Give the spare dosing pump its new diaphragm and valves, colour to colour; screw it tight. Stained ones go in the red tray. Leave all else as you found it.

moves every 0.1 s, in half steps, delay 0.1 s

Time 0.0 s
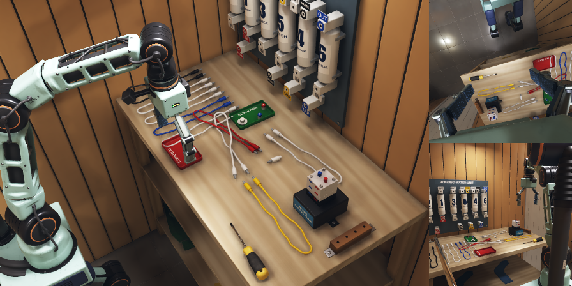C545 R457711466500600499450501587138e373667455

hold
R500496500
R500488500e500490500
R500478500e500476500
R500470500e499464498
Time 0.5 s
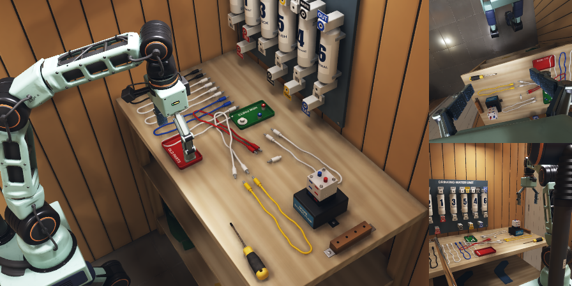C545 R457708466500600499450501587138e374664455

R500460500e500460500
R500450500e501458502
R500446500e503460503
R500452500e503460501
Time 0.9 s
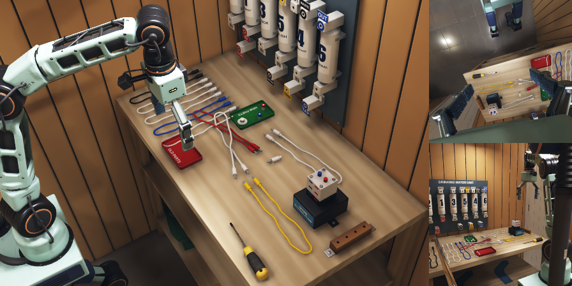C545 R457697466500600499450501587138e374655456

R500464500e500460500
R500464500e498460501
R500460500e500460500
R500460500e500458500
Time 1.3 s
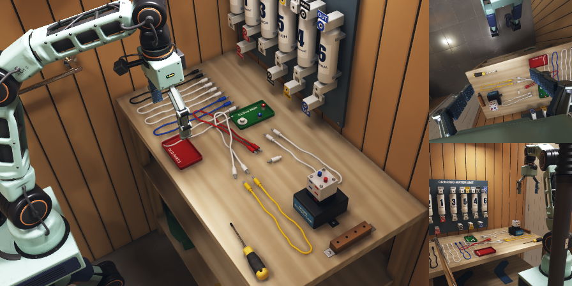C545 R457689466500600499450501587138e374647456

R500460500e500458500
R500458500e500458500
R500456500e500458500
R500458500e500458500
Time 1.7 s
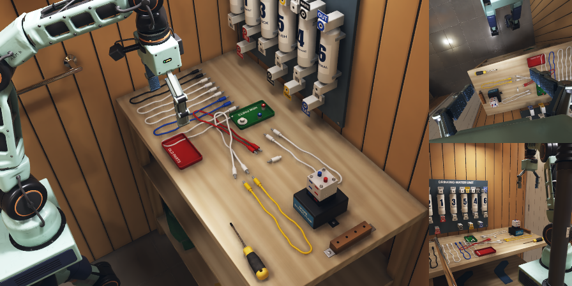C545 R457680466500600499450501587138e374637456

R500460500e500458500
R500460500e500458500
R500458500e500458500
R500458500e500458500
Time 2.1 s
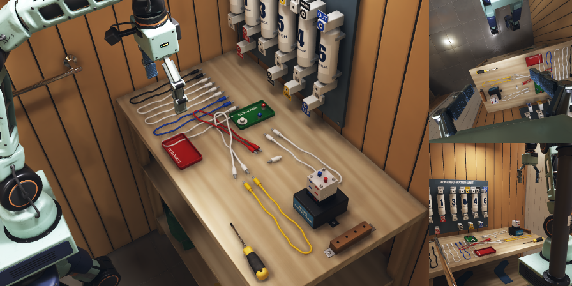C545 R457670466500600499450501587138e374628456

R500460500e500458500
R500460500e499458498
R500462500e499458498
R500468500e497458497
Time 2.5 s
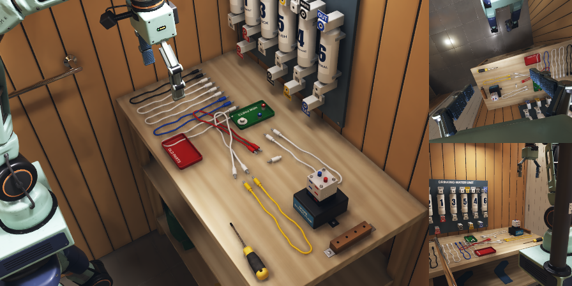C545 R457663466500600499450501587138e374621456

R500478500e497466497
hold
hold
hold
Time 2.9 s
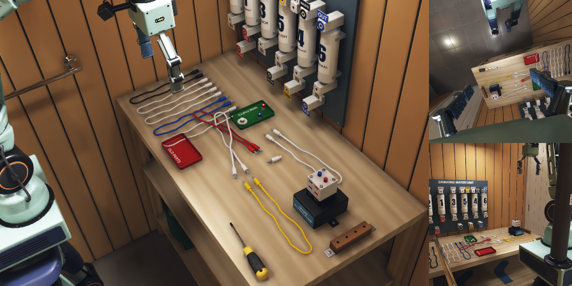C545 R457659466500600499450501587138e373615455

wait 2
B501499500
B508495501
B520487501
B532479502
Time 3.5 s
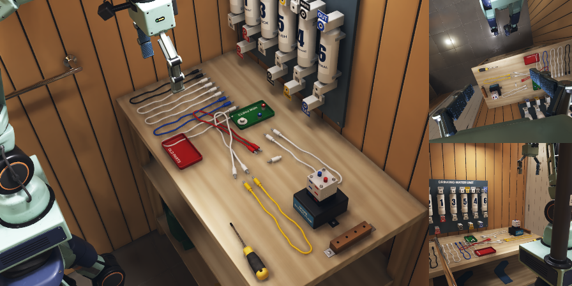C545 R458659466501600499450501587138e375615455

B540474503
B545470504
R500498500 B547469503
B545471503
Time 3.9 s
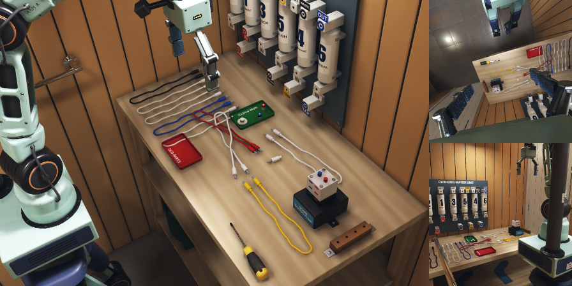C545 R481659465501600499449501586138e401615454

B539475503
B530480503
B519488501
hold
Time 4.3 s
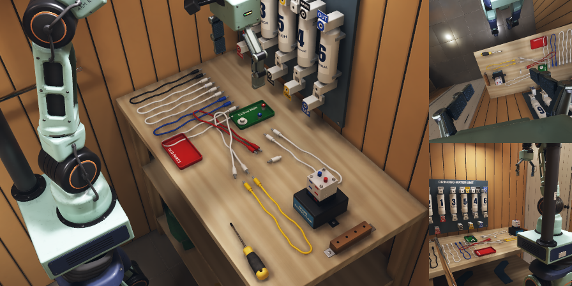C545 R501659465500600499449501586138e417615454

hold
hold
hold
hold
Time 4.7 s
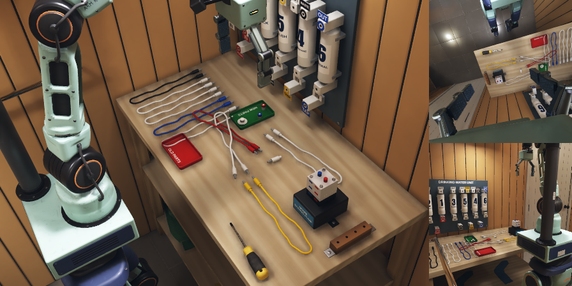C545 R500659465501600499449501586138e417615454

hold
hold
hold
R501504497500498500460
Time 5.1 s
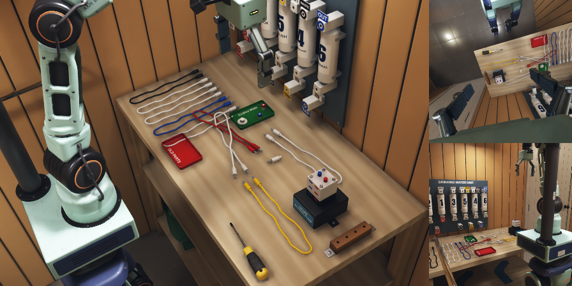C545 R501659465500600499449501586138e417615454

R500528491503490497460
R498556481504480494460
R498582470507470490460
R501600467510462489460
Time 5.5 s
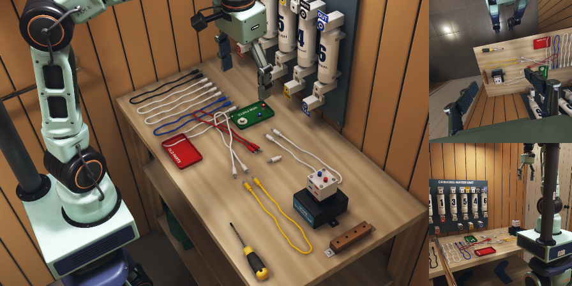C545 R501667462503600502439501580112e414614450

R501608462510458489460
R501608462510458489463
R499608463513458490500
R501608462513458490500
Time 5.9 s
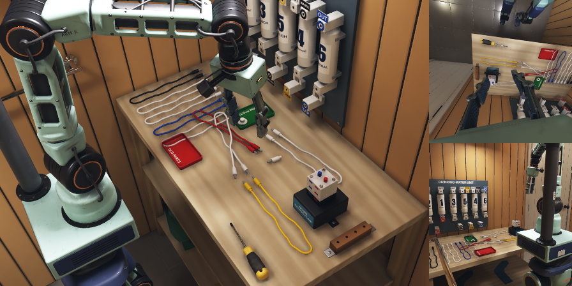C545 R501694453509599514415500553053e407613443

R504608463514458492500
R503608462512458493500
R503606462513458494500
R503608462513458494500
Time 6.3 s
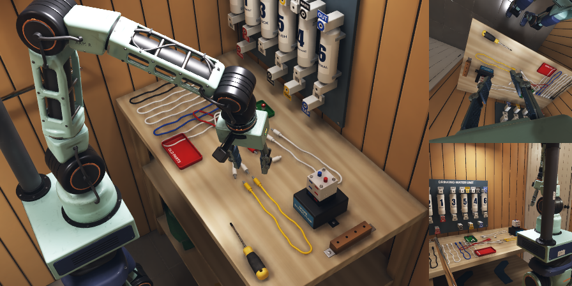C545 R501719445506596527403499524053e420615450

R505608463514458496500
R504606463514458496500
R505608461514456498500
R505606461514458498500e620572475
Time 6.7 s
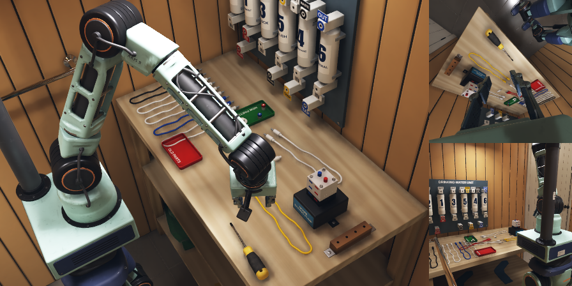C545 R502743437496592539400499492053e447626451

R504610463513458501500
R502606464512458501500
R503590468510464502500
R502570475507474501500e549558452
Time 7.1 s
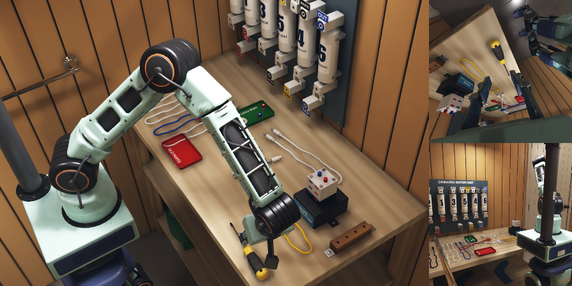C545 R503763430483588544406499465053e466640445

R501538488504486500500e520528467
Re501504488
R498498501
R500500500
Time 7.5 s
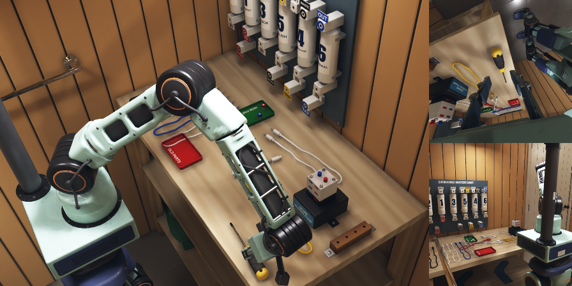C545 R503770427478586546410500457053e472648438

R502504499
R499524498e504506489
R496544500e508514473
R495556498e509520461
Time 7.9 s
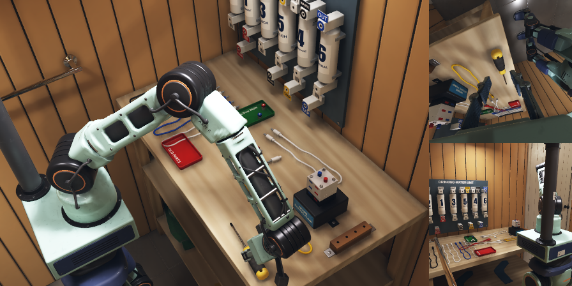C545 R503774427478586545410500457053e473649437

R497556499e507520456
R497546499e504516459
R500534500e501512467
R500530500e500512470
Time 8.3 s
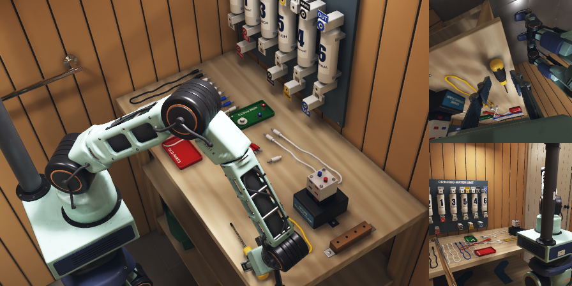C545 R502786427478586546410500457053e475654426

R500526500e499510472
R500516500e499506483
Re498500496
hold
